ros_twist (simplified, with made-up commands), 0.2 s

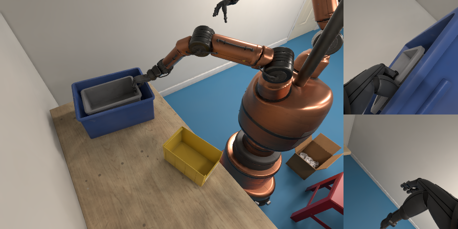R 540 27 1252, 0 0 -100, 100 0 0, 81, tips 13 -10 103, 18 89 104, 3 90 105, -11 90 102. L 523 618 998, 9 42 -90, -24 -87 -43, 0, tips 13 -33 104, 18 -43 105, 2 -41 105, -10 -41 102. Camera -309 905 1759, 55 -35 -75, -54 -84 0

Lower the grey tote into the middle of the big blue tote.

right_twist: {linear: {x: 0.000, y: 0.000, z: 0.000}, angular: {x: 0.00, y: 0.00, z: 0.00}}
right_gripper: {position: 0.081}
right_thumb: {thumb_x: 0.000, thumb_y: 0.000, thumb_z: 0.000}
right_index: {index_x: 0.000, index_y: 0.000, index_z: 0.000}
right_middle: {middle_x: 0.000, middle_y: 0.000, middle_z: 0.000}
right_ring: {ring_x: 0.000, ring_y: 0.000, ring_z: 0.000}
left_twist: {linear: {x: -0.001, y: 0.000, z: -0.072}, angular: {x: -0.37, y: 0.02, z: 0.00}}
left_gripper: {position: 0.001}
left_thumb: {thumb_x: 0.000, thumb_y: 0.000, thumb_z: 0.000}
left_index: {index_x: 0.000, index_y: 0.000, index_z: 0.000}
left_middle: {middle_x: 0.000, middle_y: 0.000, middle_z: 0.000}
left_ring: {ring_x: 0.000, ring_y: 0.000, ring_z: 0.000}
